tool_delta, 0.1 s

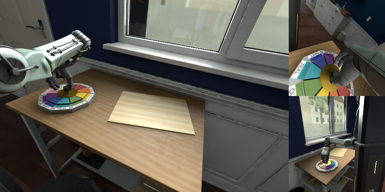R -390 364 589, 1 100 0, -100 1 4, 48, tips 18 19 149, 31 86 150, 8 86 150, -14 48 80. Camera 440, 5 54 84, 100 -10 0

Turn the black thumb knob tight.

R509515500500500500485t502509499i500500500m500501499r500500500
